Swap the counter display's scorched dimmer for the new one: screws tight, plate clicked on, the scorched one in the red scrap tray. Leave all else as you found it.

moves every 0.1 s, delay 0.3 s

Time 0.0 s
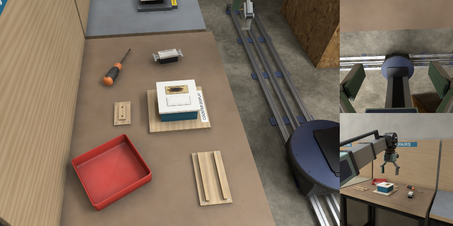C551 R555627440500600500491500600096e578580442

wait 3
R500501500e500500500
hold
Re500498500
hold
Re501497500
Re501498500
Re501497500
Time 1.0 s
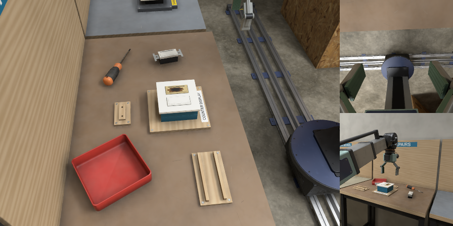C551 R555627440500600500491500600096e578580442

Re502496500
Re501497500
Re501496500
Re501496500
Re501495500
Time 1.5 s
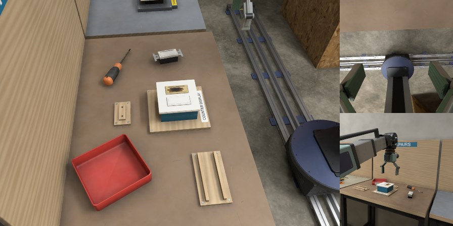C551 R555627440500600500491500600096e579579442

Re501496501
Re501496501
Re501496500
Re501496500
Re501496500
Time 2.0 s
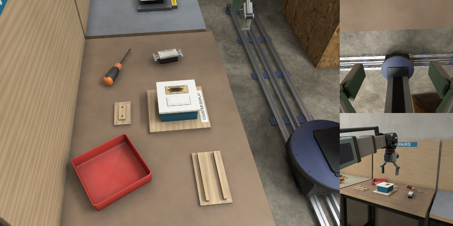C551 R555627440500600500491500600096e579577442

R500499500e501496500
Re501496500
hold
Re501497500
hold
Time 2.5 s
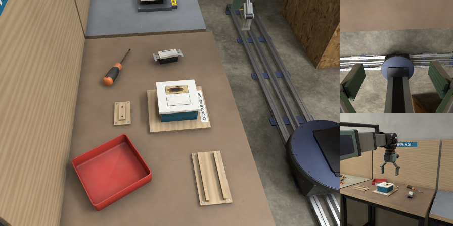C551 R555628440500600500491500600096e579575442

hold
hold
hold
B500501500
B500509500
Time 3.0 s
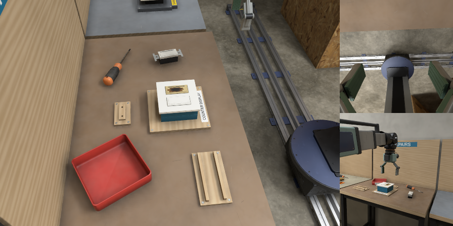C551 R555627440500600500491500600096e580575442

B500523500
B500539501
B500551501
B500557501
B500557501
B500550501
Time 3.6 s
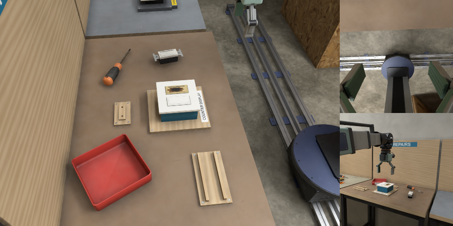C551 R556627429500600500491500600096e580575433

B500539501
B500523501
hold
hold
hold
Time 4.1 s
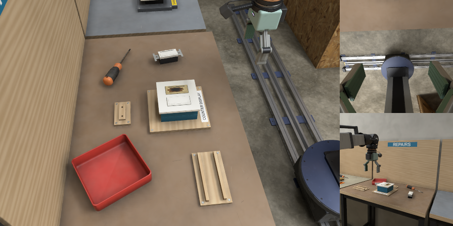C551 R559627401500600500490500600096e583575404

hold
hold
hold
R498502499499502504460
R496506497498506509460
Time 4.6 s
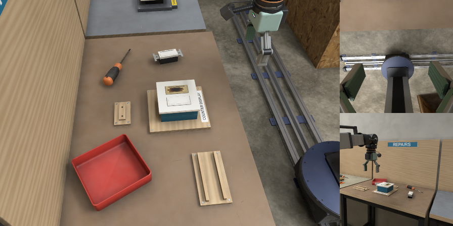C551 R559627402500600500490500600096e583575404

R493512494495512517460
R489517491492517524460
R486521488488522529462
R484523487485524532500
R484523486481525532500
R484523486479526531500
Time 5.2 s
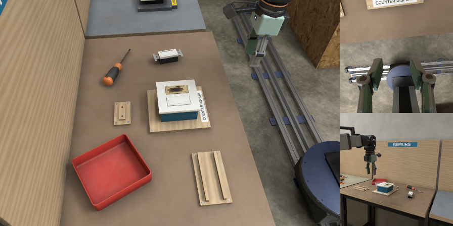C551 R556631400482598496502504600041e593580404

R484523486477525529500
R484524486475525527500
R484524486474523526500
R485524487472522525500
R485524487471521524500
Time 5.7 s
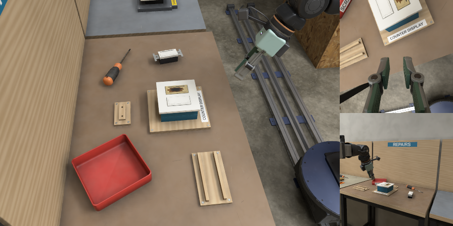C551 R550640395442580487527535590022e609597405

R486524487470520523500
R486524487469519522500
R486524487469517522500
R486522488470515522500
R487522489471513521500
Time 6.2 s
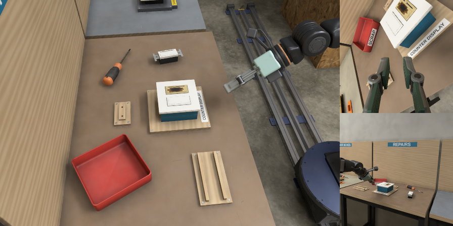C551 R543650390415551483532573560022e616618402

R488520489471511521500
R488520489472509521500
R490517491476507518500
R492513493482505514500
R496507496489503509500
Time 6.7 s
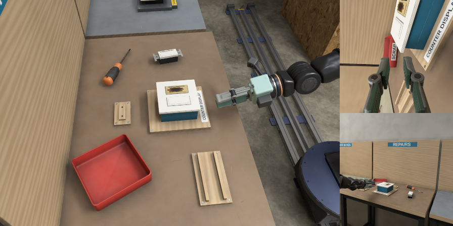C551 R538659385402518487515597520022e616641396

hold
hold
hold
hold
R495502499
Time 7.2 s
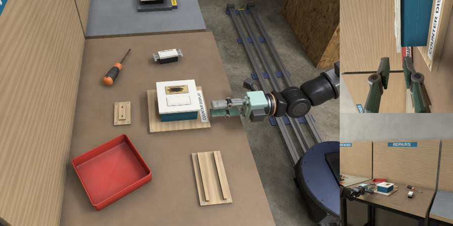C551 R536663383400500491500600500022e614651393

R489503499
R483504498
R480503498
R480502498
R482501498
R485500499
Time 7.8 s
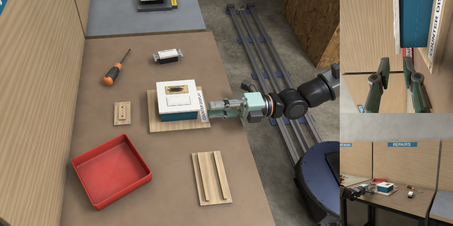C551 R533663382400500491500600500022e611652392

R490500499
R494500499
hold
R499500500
hold
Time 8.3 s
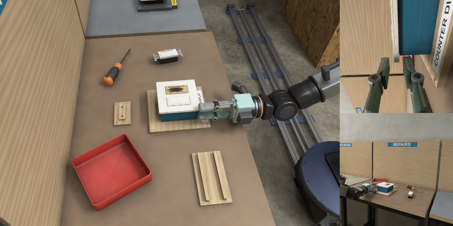C551 R526664382400500491500600500022e605653392

hold
hold
R500500500500500500478
hold
hold
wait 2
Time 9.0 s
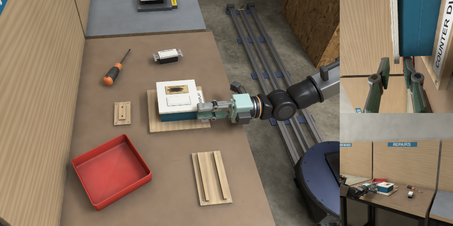C551 R526664382400500491500600500021e604653392

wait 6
R500498501
hold
hold
R500497500
R500496500
R500494500
R500492500
R500485500
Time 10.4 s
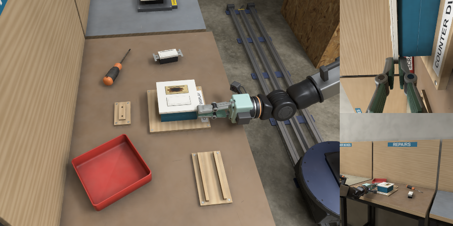C551 R526664382400500491500600500007e604652392

R501477498
R506474485500500499500
R511477469500500498500
R517485451500500497500
R521493440
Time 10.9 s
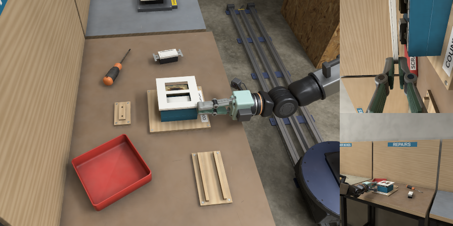C551 R526658382400500491500600500007e605647391

R524501434501499497500
R524506431501499497500
R525511431501499496500
R525514430500500496500
R525519431500500496500
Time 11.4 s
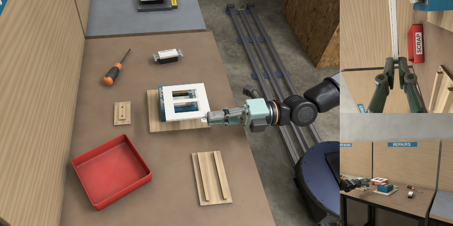C551 R532654365400503491503600500007e610642378

R524522432500500496500
R522527438
R519529446501499497500
R513528463
R507524479
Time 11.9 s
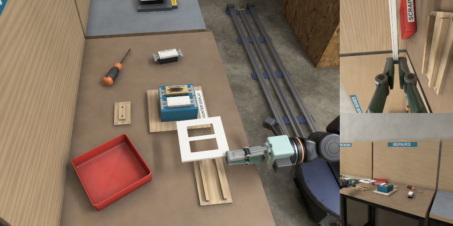C551 R541659338401508491508600500007e617645355

R503517492
R501512498
R500507500
hold
hold
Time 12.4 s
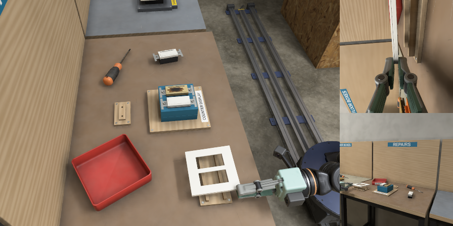C551 R546670323401511490510599501007e620653343

R500500500
hold
hold
R500500500500500500513
hold
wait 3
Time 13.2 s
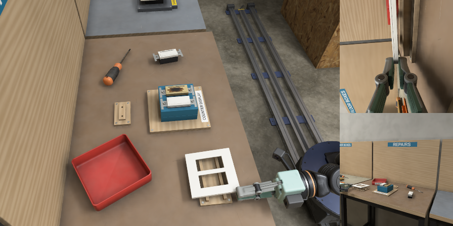C551 R546671323401511490511599501007e620654343

hold
R500501500500500499500
R500502500500500497500
R500504500500500496500
R500505500500500495500
R500504500500500495500
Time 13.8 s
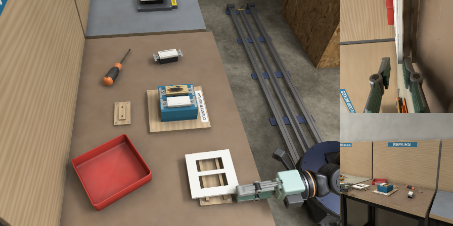C551 R546671323401511490511599501020e620654343

hold
R500501500
hold
hold
hold
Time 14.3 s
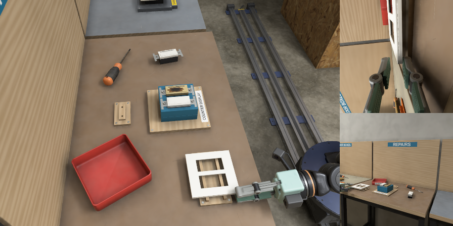C551 R546672323402517490517599501020e619652343

hold
hold
R500501500
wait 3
R503500500
R508500501
R515498501
R520494503500500500538
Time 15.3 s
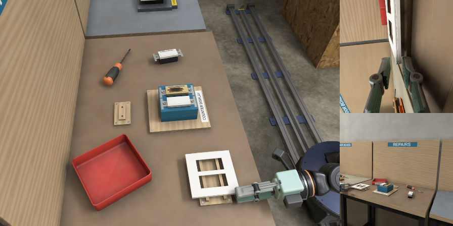C551 R546673323402517490517599501020e620652343

R519479505
R512463510498499500500
R491448524495496500500
R470442540491493500500
R452442554489490499500
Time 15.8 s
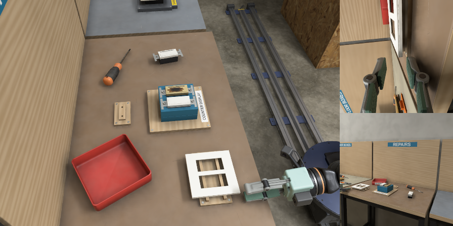C551 R552668325402517490517599501057e625648345

R443447561489489497500
R439454564490489495500
R438463566493490492500
R439471566495492489500
R440479565497493486500
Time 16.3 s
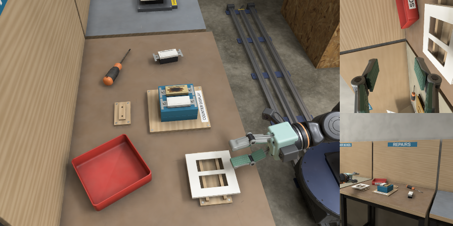C551 R536647343404517476520597490058e612630367

R441485563499494483500
R441490563500496481500
R441495563501497478500
R442498564502499476500
R442501564503501473500
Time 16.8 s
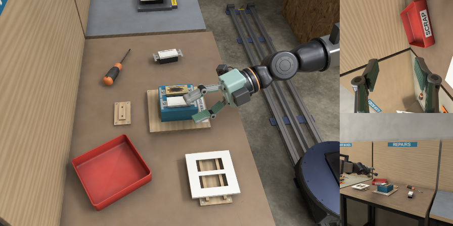C551 R515638366411531466536592488058e592618388

R442504564505503471500
R442508564506505469500
R442513564507507467500
R443519565507509464500
R443524565508512463500
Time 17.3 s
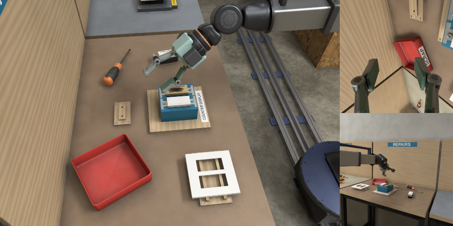C551 R492638390427560467565575491058e562605408

R444532565510514461500
R444538564512516460500
R446545562513518459500
R450549557513518462500
R464546542510514471500
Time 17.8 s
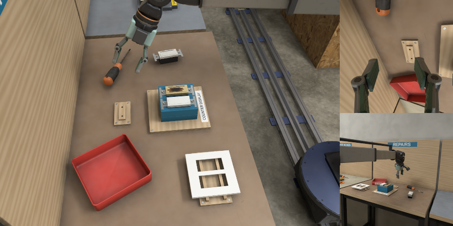C551 R468649418465592484593533485058e513596425

R478539525507509482500
R491525512
hold
hold
R500501500
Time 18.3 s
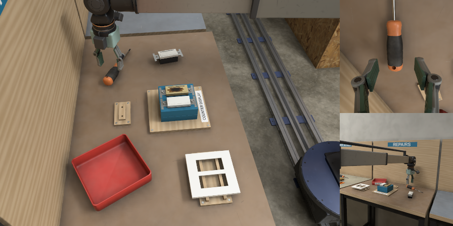C551 R454665433499600499595500470058e480607432

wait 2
R500503499
R500507499
R500513500
R499517500
R499519500
